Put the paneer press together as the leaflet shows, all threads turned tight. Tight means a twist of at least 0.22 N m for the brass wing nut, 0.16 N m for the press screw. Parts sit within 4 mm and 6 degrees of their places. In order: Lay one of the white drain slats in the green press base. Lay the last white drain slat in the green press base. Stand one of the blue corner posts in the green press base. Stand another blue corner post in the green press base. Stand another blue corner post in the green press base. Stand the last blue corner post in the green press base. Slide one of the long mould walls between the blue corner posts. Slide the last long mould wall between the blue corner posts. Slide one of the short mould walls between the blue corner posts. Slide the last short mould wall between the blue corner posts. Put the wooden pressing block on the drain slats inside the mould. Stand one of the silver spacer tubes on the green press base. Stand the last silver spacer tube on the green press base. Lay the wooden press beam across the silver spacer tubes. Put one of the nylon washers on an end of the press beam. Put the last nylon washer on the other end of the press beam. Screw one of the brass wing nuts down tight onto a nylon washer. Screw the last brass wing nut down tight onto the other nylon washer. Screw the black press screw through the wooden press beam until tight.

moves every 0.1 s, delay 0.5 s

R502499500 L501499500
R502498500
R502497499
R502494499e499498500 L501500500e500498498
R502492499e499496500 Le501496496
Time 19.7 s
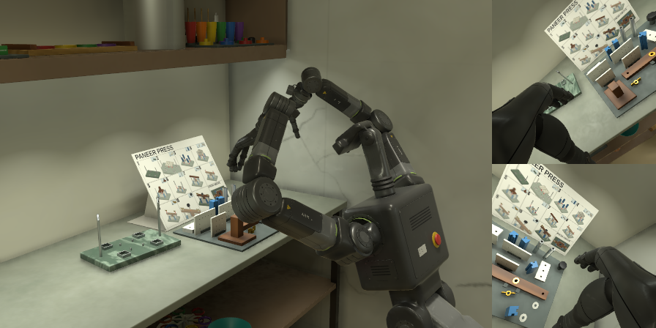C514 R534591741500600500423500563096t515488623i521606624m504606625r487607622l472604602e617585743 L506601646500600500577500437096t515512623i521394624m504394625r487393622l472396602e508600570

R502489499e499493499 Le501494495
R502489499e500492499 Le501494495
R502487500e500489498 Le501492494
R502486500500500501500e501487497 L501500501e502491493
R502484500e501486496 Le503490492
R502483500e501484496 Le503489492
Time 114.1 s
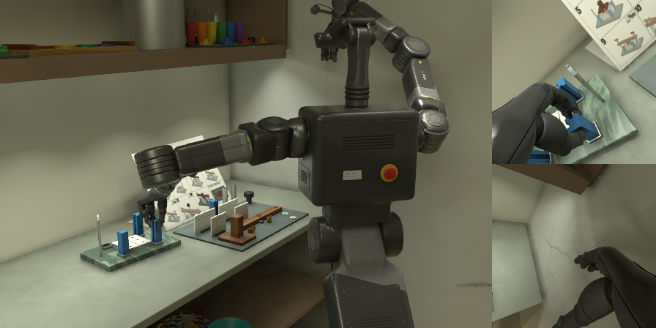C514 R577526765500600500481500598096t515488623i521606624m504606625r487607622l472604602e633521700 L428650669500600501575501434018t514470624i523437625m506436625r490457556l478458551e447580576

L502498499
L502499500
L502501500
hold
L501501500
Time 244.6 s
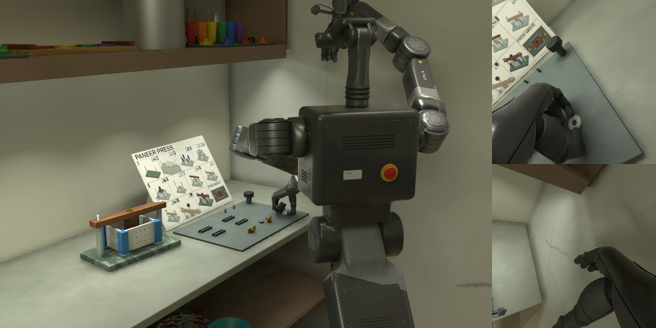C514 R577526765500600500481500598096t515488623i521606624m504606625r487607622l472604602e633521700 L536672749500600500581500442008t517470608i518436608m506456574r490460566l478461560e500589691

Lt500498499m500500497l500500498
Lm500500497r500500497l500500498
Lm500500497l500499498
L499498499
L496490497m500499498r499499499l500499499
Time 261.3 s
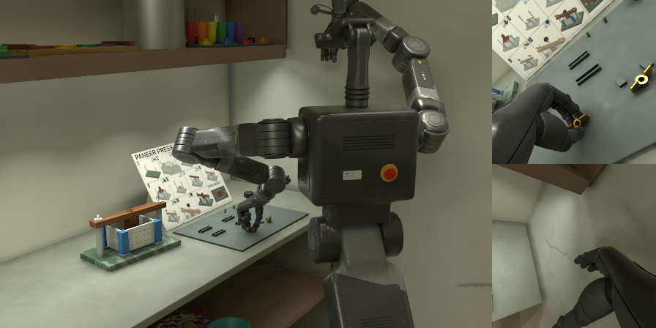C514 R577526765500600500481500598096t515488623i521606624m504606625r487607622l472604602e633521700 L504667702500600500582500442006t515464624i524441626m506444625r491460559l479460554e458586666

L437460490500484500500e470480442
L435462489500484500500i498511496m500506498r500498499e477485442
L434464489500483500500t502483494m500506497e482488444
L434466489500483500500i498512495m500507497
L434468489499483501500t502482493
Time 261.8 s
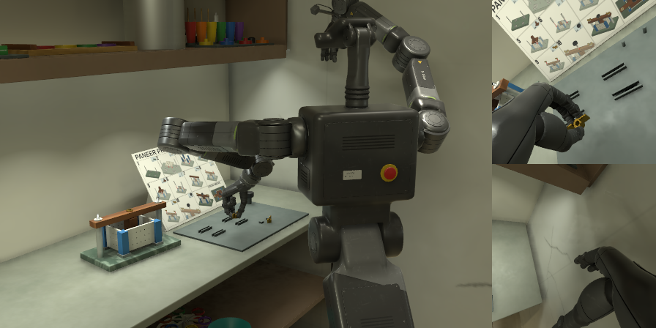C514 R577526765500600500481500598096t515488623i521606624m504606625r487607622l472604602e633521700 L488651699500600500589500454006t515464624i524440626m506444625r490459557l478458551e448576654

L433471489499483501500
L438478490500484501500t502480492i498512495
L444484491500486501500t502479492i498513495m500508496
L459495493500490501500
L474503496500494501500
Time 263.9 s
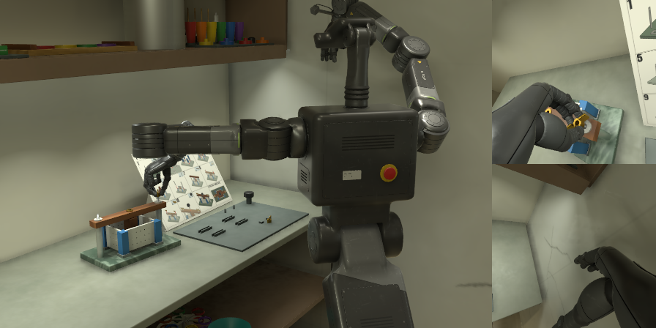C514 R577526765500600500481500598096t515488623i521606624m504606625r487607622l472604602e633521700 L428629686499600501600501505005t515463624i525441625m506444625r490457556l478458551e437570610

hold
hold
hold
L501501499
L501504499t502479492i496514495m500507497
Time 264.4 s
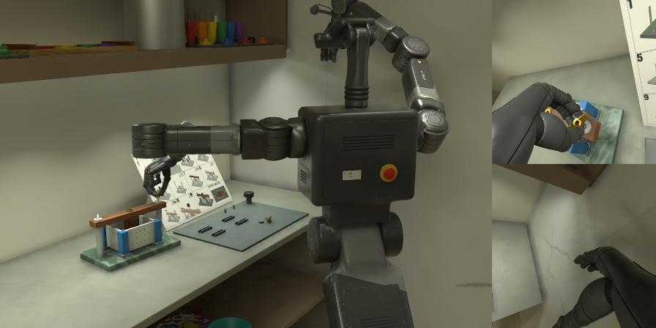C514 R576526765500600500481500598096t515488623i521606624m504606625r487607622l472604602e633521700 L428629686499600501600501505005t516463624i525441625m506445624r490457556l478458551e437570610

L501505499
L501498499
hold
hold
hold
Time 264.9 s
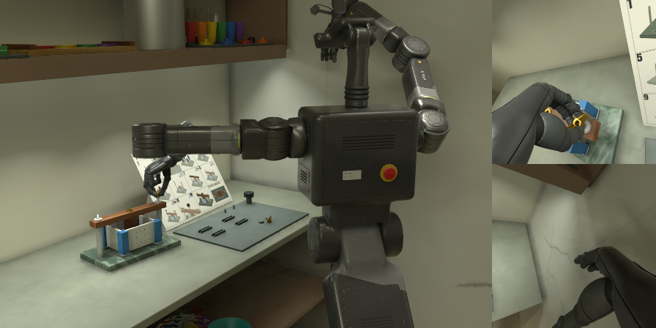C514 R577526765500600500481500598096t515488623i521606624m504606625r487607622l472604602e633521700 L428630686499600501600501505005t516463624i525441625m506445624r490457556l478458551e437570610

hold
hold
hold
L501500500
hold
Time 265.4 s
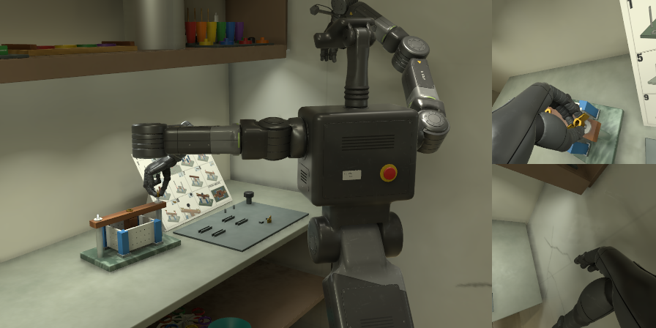C514 R576526765500600500481500598096t515488623i521606624m504606625r487607622l472604602e633521700 L428629686499600501600501505005t516463624i524441625m506445624r490457556l478458551e437570610

Li497516494m500506498
hold
hold
L501499499
L500499500
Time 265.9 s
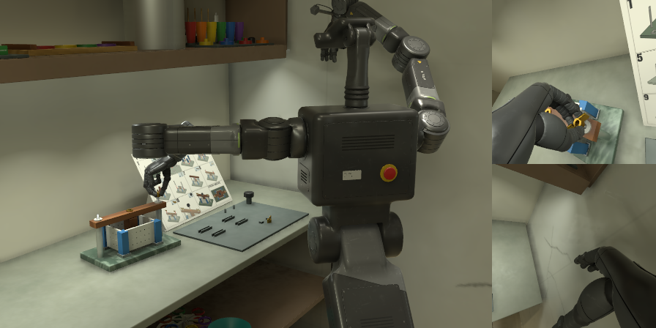C514 R577526765500600500481500598096t515488623i521606624m504606625r487607622l472604602e633521700 L428629686499600501600501505005t516463624i524441625m506445624r490457556l478458551e437570610

L500498500
L502497501
hold
L502499500
L501501499
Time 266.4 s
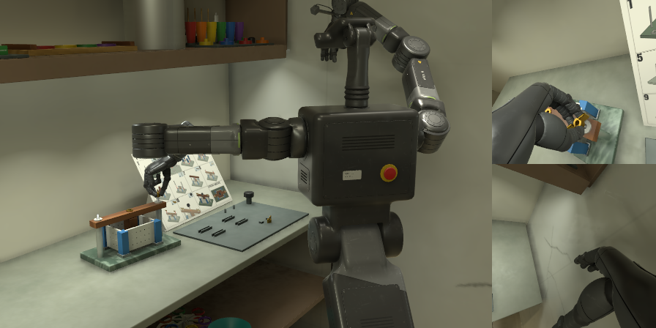C514 R577526765500600500481500598096t515488623i521606624m504606625r487607622l472604602e633521700 L428629686499600501600501505005t516463624i526441625m506445625r490457556l478458551e437570610

hold
L501501499
L501501498
L501500498t503480492i495516493
L502499497
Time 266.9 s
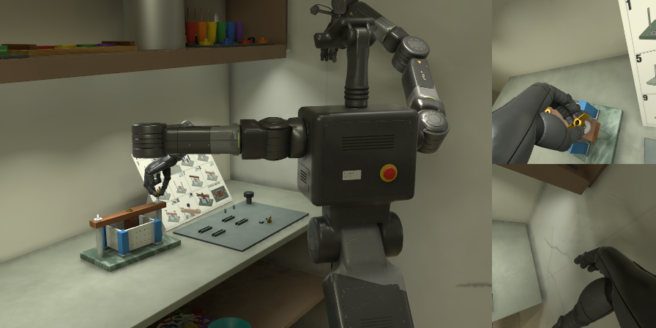C514 R576526765500600500481500598096t515488623i521606624m504606625r487607622l472604602e633521700 L428629687499600501600501505005t516463624i526441625m506444625r490457556l478458551e437570611

hold
L501498497
L500497497
hold
L500497499
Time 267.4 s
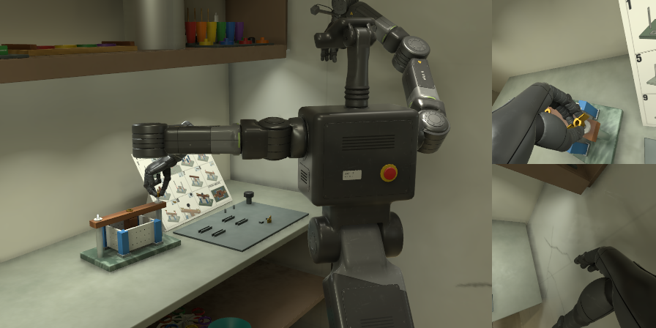C514 R577526765500600500481500598096t515488623i521606624m504606625r487607622l472604602e633521700 L428629687499600501600501505005t516463624i525441625m506445625r490457556l478458551e437570610

L500497500
L500498500
L501499500
L501501500
hold
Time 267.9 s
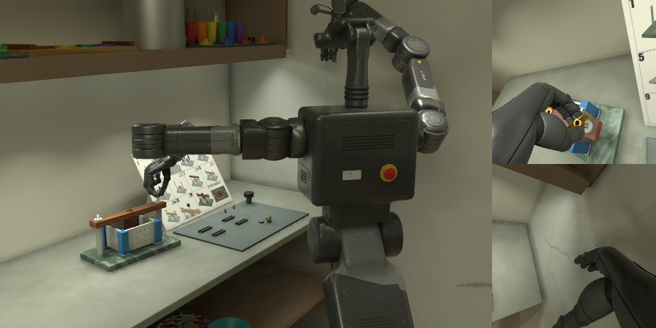C514 R576526765500600500481500598096t515488623i521606624m504606625r487607622l472604602e633521700 L428629686499600501600501505005t516463624i524441626m506445625r490457556l478458551e437570610

L501501499
hold
L501501499
L501501500
L501501500
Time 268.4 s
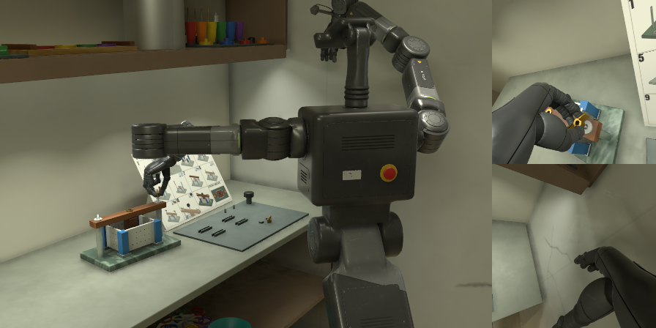C514 R576526765500600500481500598096t515488623i521606624m504606625r487607622l472604602e633521700 L427629686499600501600501505005t516463624i524441626m506445625r490457556l478458551e437570610

hold
L501500499
L501501499
hold
L501501500
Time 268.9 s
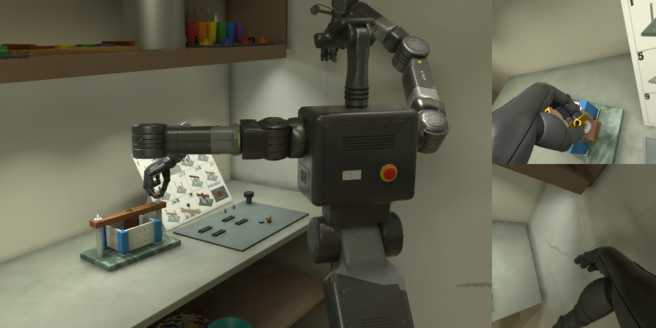C514 R577526765500600500481500598096t515488623i521606624m504606625r487607622l472604602e633521700 L427630686499600501600501505005t516463624i524441625m506445625r490457556l478458551e437570610

hold
L501501499
hold
L501501499
L501500500
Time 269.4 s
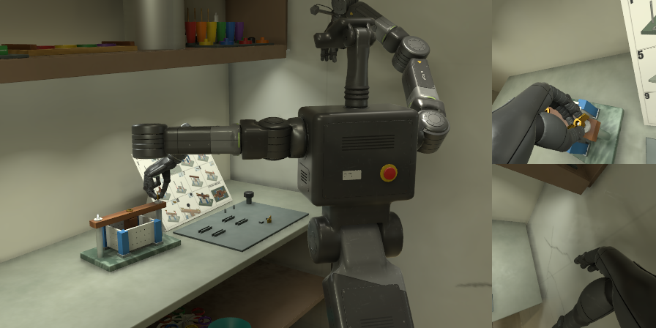C514 R576526765500600500481500598096t515488623i521606624m504606625r487607622l472604602e633521700 L427631686499600501600501505005t516463624i524441625m506445625r490457556l478458551e437570610

L501500500
L501501500
hold
L501502500500500501500
hold
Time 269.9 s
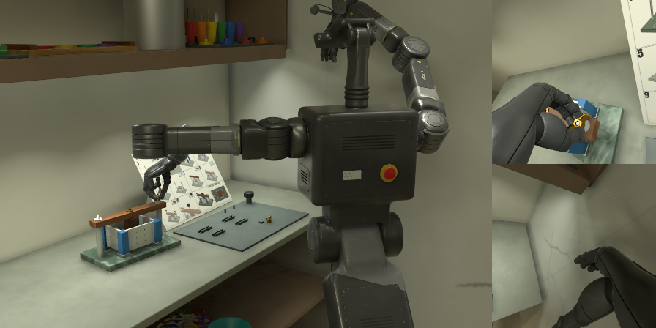C514 R577526765500600500481500598096t515488623i521606624m504606625r487607622l472604602e633521700 L428632686499600501600501505005t516464624i524441625m506445625r490457556l478458551e437571610

L501501499m500504498
hold
L501500499
hold
L501499500
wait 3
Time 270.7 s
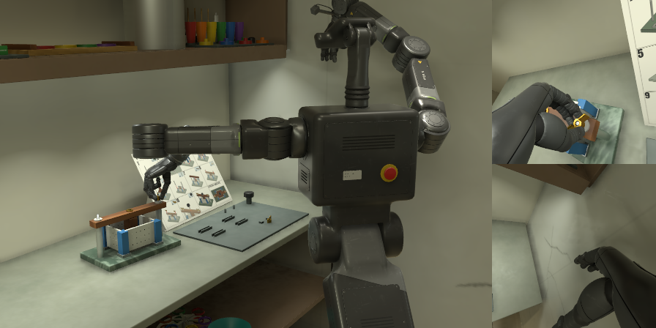C514 R577526765500600500481500598096t515488623i521606624m504606625r487607622l472604602e633521700 L428632686498600501600502505005t516464624i524441625m506445625r490457556l478458551e437571610

hold
L499499499499500499500t501485495i498511496m500503499
L498498498499500498500t500496499i499503499m500501500
L496498496t500501500i500499500m500499500
L495499494t500501500i500498500m500498500
L493499493500501500500t500500499i500497500m500497500
L493499493t500499499i500497500m500497500
L493499494t499502499i500494500m500492500r500501502l500501501
L493498495t499506498i500489500m500487500r500502504l500502504
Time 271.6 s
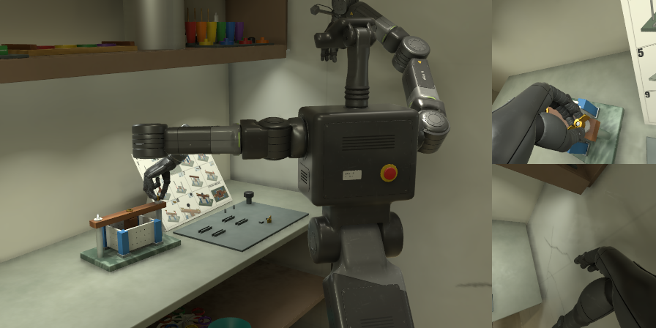C514 R577526765500600500481500598096t515488623i521606624m504606625r487607622l472604602e633521700 L427632686500600500600500505007t516466625i524441625m506445625r490457556l478458551e437571610

L490498494t499508498m500487500r500503505l501502506
L486499494r500501506l500500504
L484499498t498502499l500500502
L484499504t498498499r500499503l500500502
L487498511t498495500r500500502
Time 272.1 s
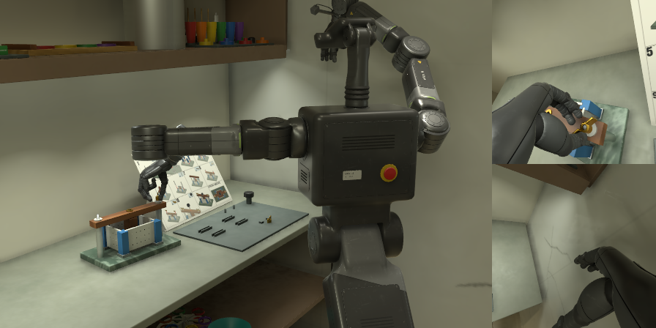C514 R577526765500600500481500598096t515488623i521606624m504606625r487607622l472604602e633521700 L424632683500600500600500504022t516474625i524435625m506438625r490457557l478459551e438571607

L492498516500501501500t499492500
L500498519t502491500r500501501l500500501
L507499518t504492500r500501501
L514499515t506494501l501500501
L519499510500500500500t508497501
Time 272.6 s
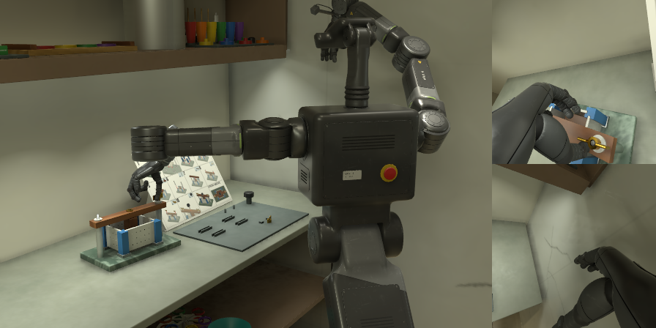C514 R577526765500600500481500598096t515488623i521606624m504606625r487607622l472604602e633521700 L418632683501600500600499504044t514486623i524428625m507428625r490459564l478460557e438571605

L522500502t508502501
L520500494t506505501l500501501
L516500487t503507501
L509499482t500508501
L501499480500501500500t498507501
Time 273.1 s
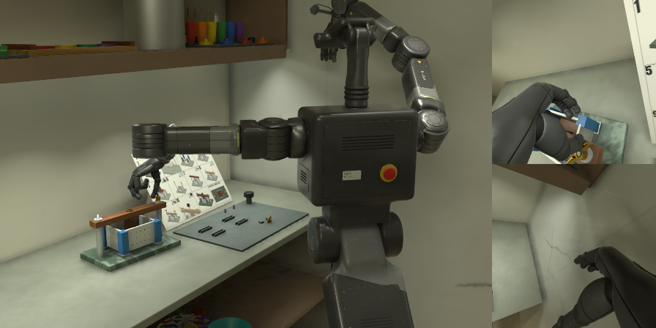C514 R576526765500600500481500598096t515488623i521606624m504606625r487607622l472604602e633521700 L418632690500600500600500503030t511472623i524428625m507428625r490460566l479460559e437571612

L494499482t496506501
L488499486t494505501
L484499492t493502500
L482499499t493498500
L483499506
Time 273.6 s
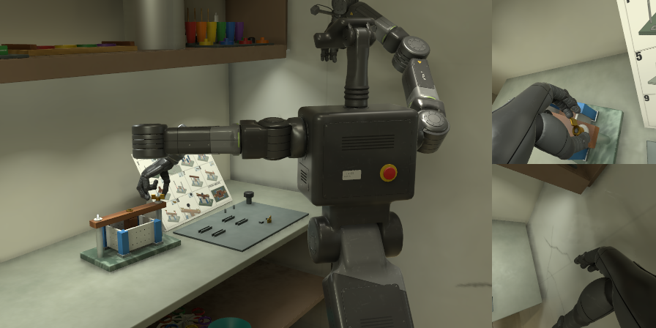C514 R577526766500600500481500598096t515488623i521606624m504606625r487607622l472604602e633521700 L425632686500600500600500503034t521477624i524428625m506428625r490460566l479461560e437571611

L488499512t496493499
L493499516t499491499
L501499518t502490499
L508498518501501500500t505492499
L515498515t507494500
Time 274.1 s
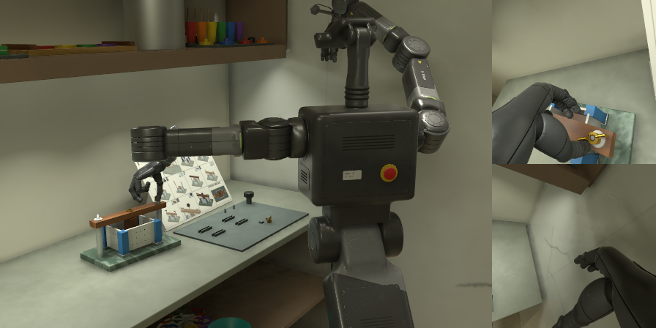C514 R577526765500600500481500598096t515488623i521606624m504606625r487607622l472604602e633521700 L419633682500600500600500502043t514486625i524428625m506428625r490460566l479461560e438571604

L519498510t508498500
L521499502t508502501
L520500494t506506501
L515500487t504508501
L509499482500501501500t501509501
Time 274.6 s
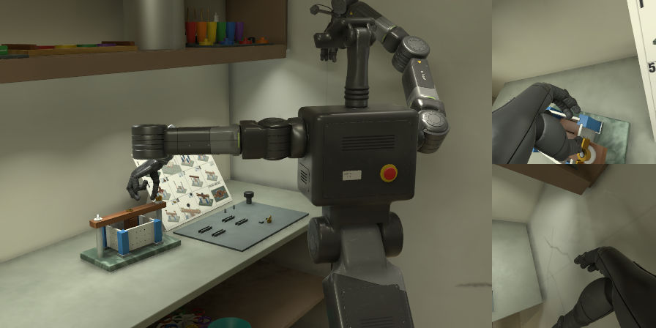C514 R576526765500600500481500598096t515488623i521606624m504606625r487607622l472604602e633521700 L417633689500600500600500501032t509475623i524428625m506428625r490460566l479461560e437571610

L501499480t498508501
L494499482t496506501
L487499486t495504501
L484499492t494502500
L482499500t493499500
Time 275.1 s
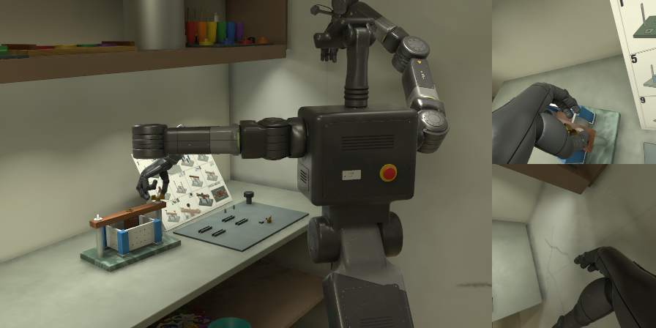C514 R577526766500600500481500598096t515488623i521606624m504606625r487607622l472604602e633521700 L425633688500600500600500501032t520475624i524428625m506428625r490460566l479461560e437571612

L483499506t494496499
L487499513500501500500t496493499
L493499517t499491499
L502498518t501491500
L507498517t504492500
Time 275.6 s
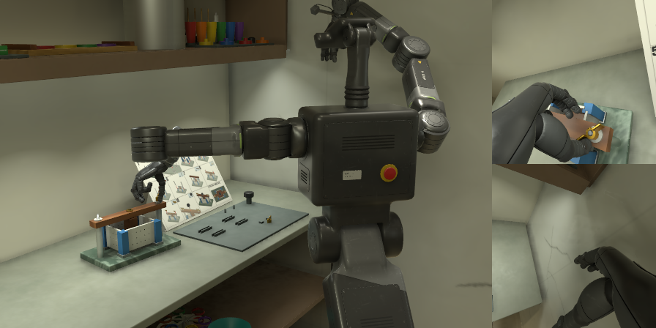C514 R577526765500600500481500598096t515488623i521606624m504606625r487607622l472604602e633521700 L421633682500600500600500500043t517486625i524428625m506428625r490460566l479461560e438571604

L508498513t506494500
Lt509497500
Lt508501501
Lt507503501
Lt505505501
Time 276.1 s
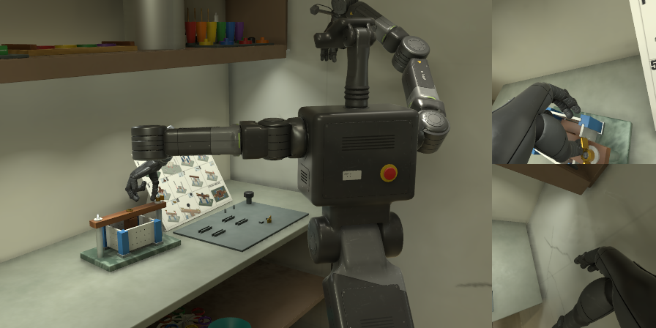C514 R576526765500600500481500598096t515488623i521606624m504606625r487607622l472604602e633521700 L416633687500600500600500499036t508479624i524428625m506428625r490460566l479461560e438571609

L506499500
Re499500500 L513499502t502506500e500496505
L518499500t501506500
L520499496t500507500
L516500488t499506501
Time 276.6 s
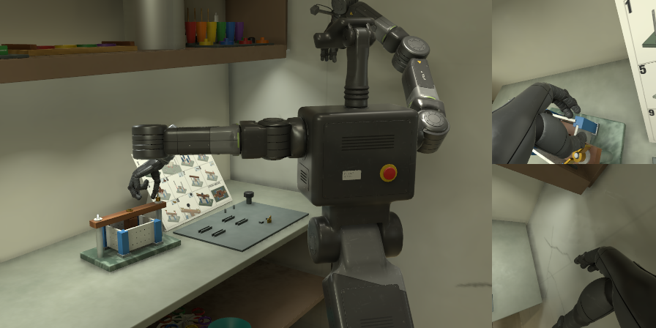C514 R576526765500600500481500598096t515488623i521606624m504606625r487607622l472604602e633521700 L417633690500600500600500499031t516473624i524428625m506428625r490460566l479461560e437571612

L511499483500501500500t498505501
L503499480t497504501
L496499481
L490499485t496501500
L485499490t495499499
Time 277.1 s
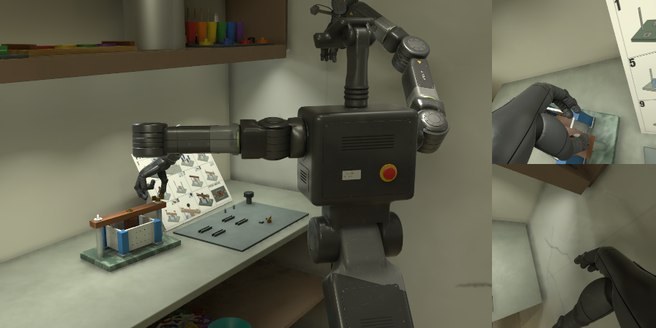C514 R577526766500600500481500598096t515488623i521606624m504606625r487607622l472604602e633521700 L423633690500600500600500499035t519478624i524428625m506428625r490460566l479461560e437570613

L483499497
L482499504t495496499
L486498511500501501500t497494499
L491498516t498492499
L499498518t501492500
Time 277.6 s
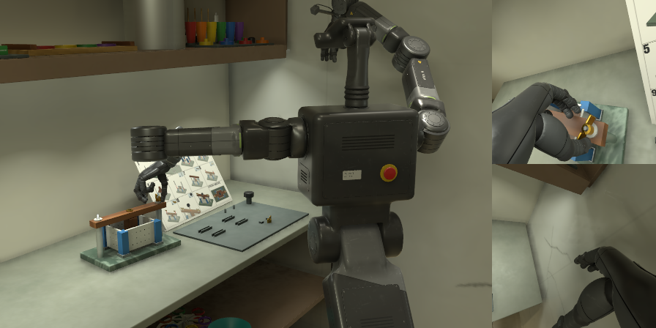C514 R577526765500600500481500598096t515488623i521606624m504606625r487607622l472604602e633521700 L423633683500600500600500498041t518484625i524428625m506428625r490460566l479461560e438571605

L506499518t503492500
L512499515t506493500
L518499511t508496500
L521499504t508500501
L521499496500501500500t507504501
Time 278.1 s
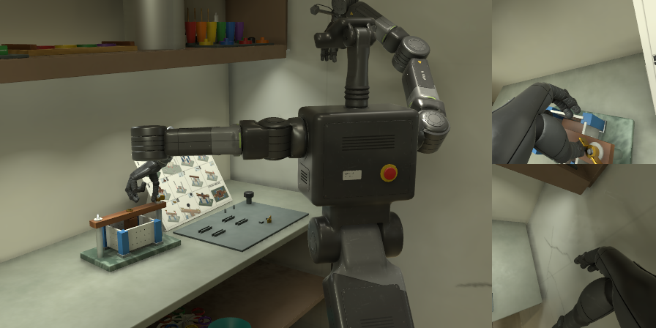C514 R576526765500600500481500598096t515488623i521606624m504606625r487607622l472604602e633521700 L416633686500600500600500497040t510482624i524428625m506428625r490460566l479461560e438571606

L517500488t504507501
L512500483t502508501
L504500481t499508501
L495499482t497507501
L492499486t495506500
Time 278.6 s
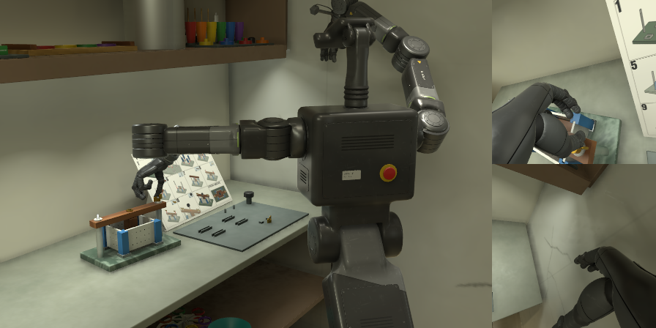C514 R576526765500600500481500598096t515488623i521606624m504606625r487607622l472604602e633521700 L421633691500600500600500497028t516471623i524428625m506428625r490460566l479461560e437571612

Lt494504500
Lt493500500
Lt494498500
Lt494496499
Lt495495499
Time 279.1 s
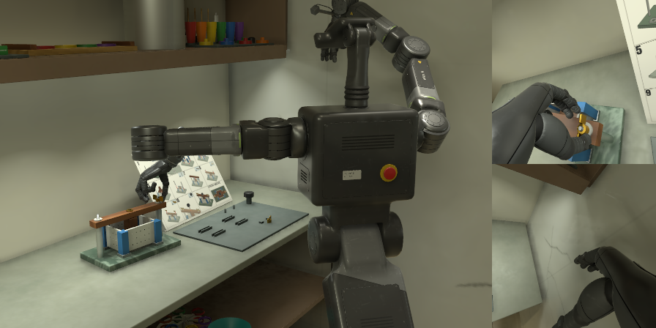C514 R577526765500600500481500598096t515488623i521606624m504606625r487607622l472604602e633521700 L424634684500600500600500496038t521480625i524428625m506428625r490460566l479461560e438571607

Lt496495499
Lt497495499
Lt498494499
hold
Lt500499500i500504500m500503500
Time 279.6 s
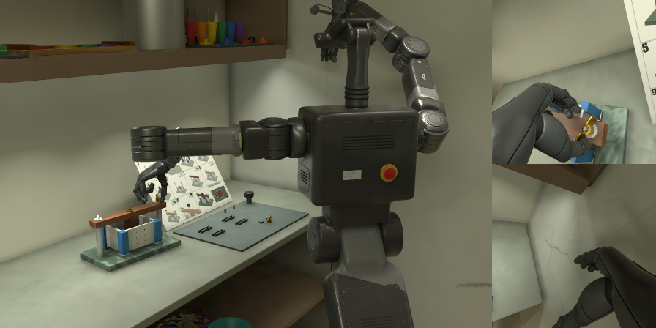C514 R577526766500600500481500598096t515488623i521606624m504606625r487607622l472604602e633521700 L423634683500600500600500496040t515483625i524428625m506428625r490460566l479461560e438571605

L502498501t501500500i500510500m500509500
L504498502i500511500m500511500
L505498503t501497500i499500500m500499500
L506499503t501484498i499503499m500502499r500499499l500499499
L506499503t502472493i498509497m499508496r500500497l501500497
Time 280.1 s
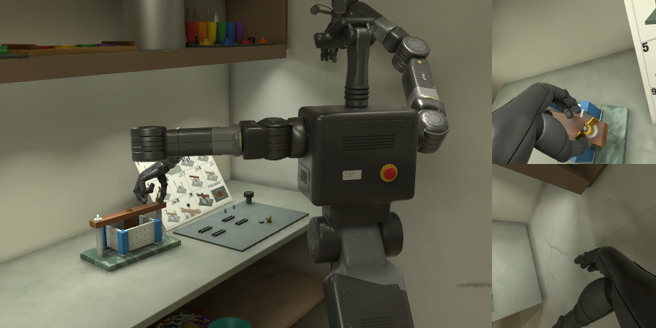C514 R577526765500600500481500598096t515488623i521606624m504606625r487607622l472604602e633521700 L423634683500600500600500496038t514481624i524428625m506428625r490460566l479461560e438571605

L506499503t500501500i500504500m500504500r500500501l501500500
L504498503500500500500i501501501m500502502l500500501
L503498504t501501501i501496501m500497502r500500502
L504499503t502483496i499505498m500505498r500499498l500500499
L505499502t502476493i499509497m500508496r500500497l501500497
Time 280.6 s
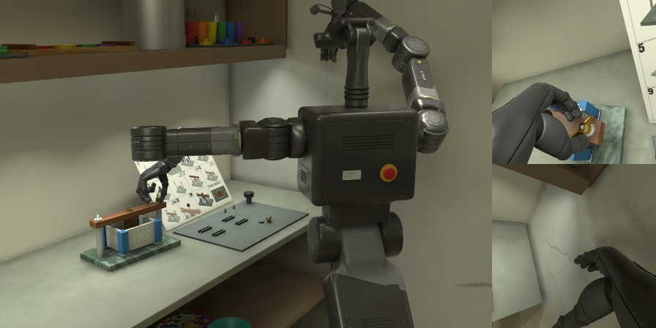C514 R576526765500600500481500598096t515488623i521606624m504606625r487607622l472604602e633521700 L425634684500600500600500496022t515473624i523437625m506436624r490460565l478461559e438571606

Lt500502501i501501501m500502501r500500501l500500501
Lt500502501i500497501m500497502r500500502
L501499501t502490497i499505498m500501499r499500500l500499500
Lt503476491i498510496m499508496r500500497l501500497
Lt503471487i498514494m499511494l501500497
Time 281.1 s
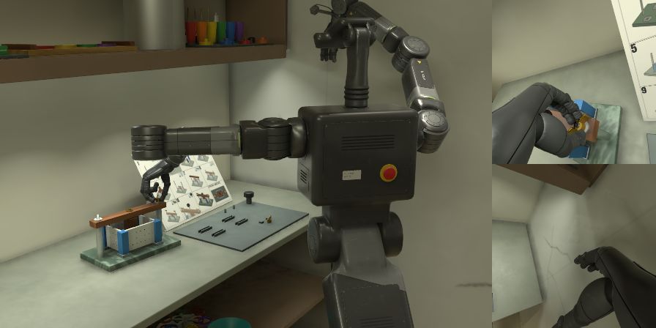C514 R576526765500600500481500598096t515488623i521606624m504606625r487607622l472604602e633521700 L427634686500600500600500496011t515468623i523442624m506442623r490460565l479461559e438571608

L500498499500506500500r500500497l501500498
L500499500500519500500t504473487i497514494r500500497l500500498
L500499500500532500500m500508496l500500498
L500499500501539500500m500507497r500500497l500500498
L500499500501541500500i498515494m500506497l500499498e506503462
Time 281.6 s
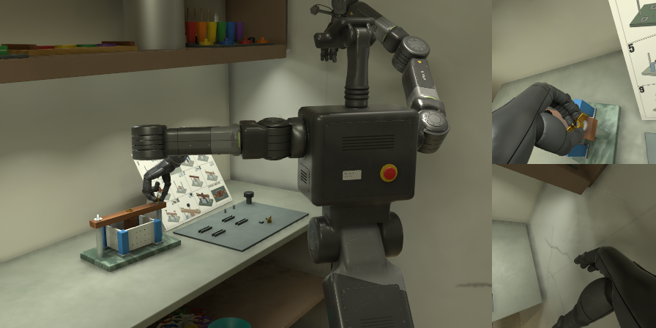C514 R577526765500600500481500598096t515488623i521606624m504606625r487607622l472604602e633521700 L427634686500600500600500496007t515465623i523442624m506445623r490460564l479461557e438571609

L500499500500541500500r500499497l500499498
Re499501501 L500499500500541500500e506505472
L500499500500541500500t500474488l500499498
L501500500500541500500t499474488i498517493r499499499
L501500500500540500500
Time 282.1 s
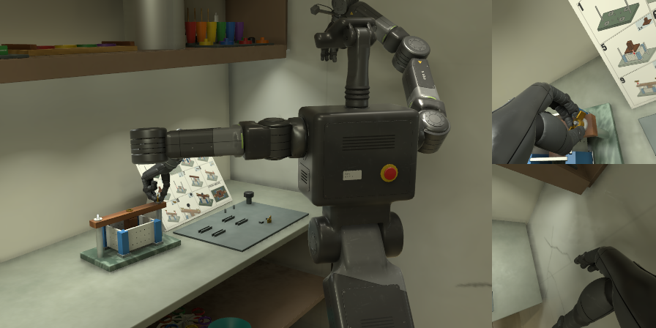C514 R577526765500600500481500598096t515488623i521606624m504606625r487607622l472604602e633521700 L427634686500600500590500456005t518464622i522441624m505448622r490460560l479460554e439572599

L500500500500541500500t498474488m500504498r500499499l500499499
L500500500499541500500m500502500r500499499
L500500500499541500500t497474488i496516494m500501500
L500500500499541500500
L500500501500538500500
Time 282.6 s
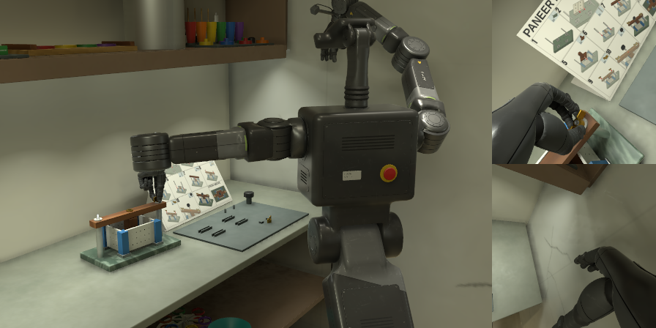C514 R576526765500600500481500598096t515488623i521606624m504606625r487607622l472604602e633521700 L427634686500600500542500409004t519463622i524440625m505449621r490459557l478459551e442573587

L501500501500528500500t496473487i498522491m500503499r500499500
L502500501500520500500t497473488i498525490
L502500500499516501500t495474488i498524491m500506497
L502500500499515501500
L503500500499515500500i497522492
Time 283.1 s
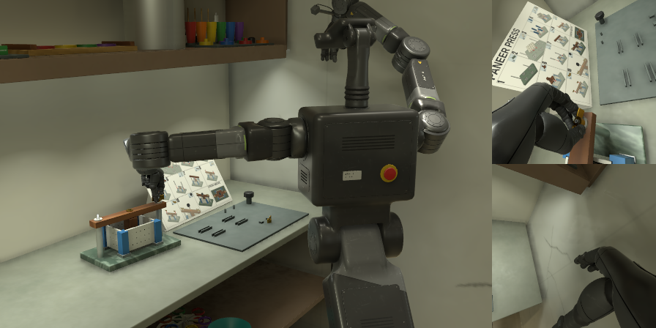C514 R577526765500600500481500598096t515488623i521606624m504606625r487607622l472604602e633521700 L426634686500600500477500403003t518462622i522438626m505450621r490458556l478458551e441572590

L501498499500498500500
hold
L501499499t494473487i495522490m500502499
hold
hold
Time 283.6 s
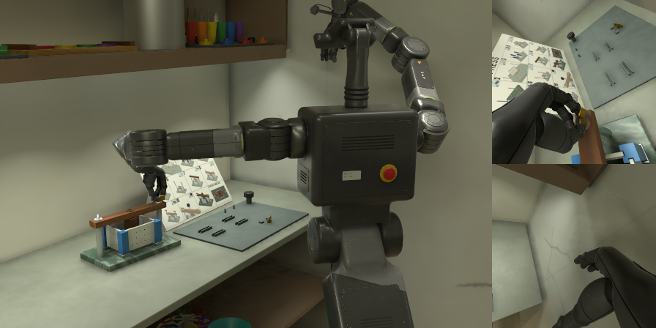C514 R576526765500600500481500598096t515488623i521606624m504606625r487607622l472604602e633521700 L425634687500600501449501414001t519463623i527439626m506455619r490457556l478458551e439572597

L502498499t497479491i494516494m499502499
Lt498492498i497505499m500501500
L502497499t500501500i500499500m500499500
L502497499i501499500
L502496499t500501499i501499499m500498499
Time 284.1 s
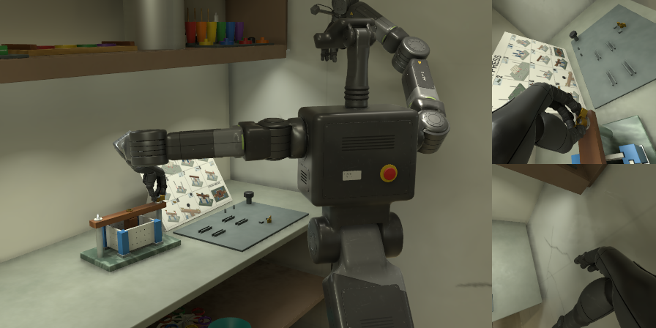C514 R577526765500600500481500598096t515488623i521606624m504606625r487607622l472604602e633521700 L425634687500600502453501412001t519463623i528440626m506454620r490457556l478458551e439572596

Lt500502499i500498499m500497500
Lt499505500i500495500m501491502r500501501l500501501
Lt498510501i499493500m501485504r500500503l501503503
Lt497507501i497495499m500486504r500501504l501502505
Li497499500m500490503r500503505l500501503
Li498501500r500502506l500499504
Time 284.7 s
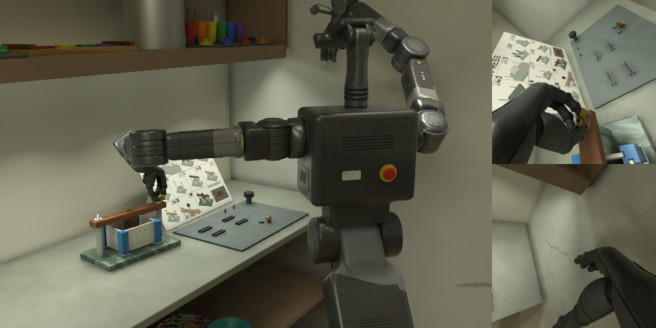C514 R576526765500600500481500598096t515488623i521606624m504606625r487607622l472604602e633521700 L425633687500600501453501412006t519465623i528437626m506452620r490457556l478458551e439572596

L501493500m500497501r500501505l500500503
L502484500i499501500
L513479504500506500500l500500502
L530482510500515500500r500500501l500500501
L548491518500524500500t499499500i500502500l501501501
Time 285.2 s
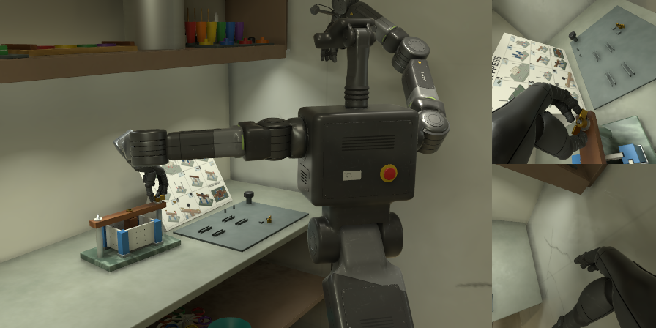C514 R577526765500600500481500598096t515488623i521606624m504606625r487607622l472604602e633521700 L425633687500600501453501412026t516474624i525430625m507435624r490459561l478460555e439572596

L560502522500530500500t500495499i500504499m499503499r500500499l501501500
L566511524499533500500t499500500i500501500m499500500r499500500l501501501
L568516525499534500500t500501501i500499500r500500501l500500501
L567518525500533500500m500499501r500500501e503500556
L567519524500533500500e508500560
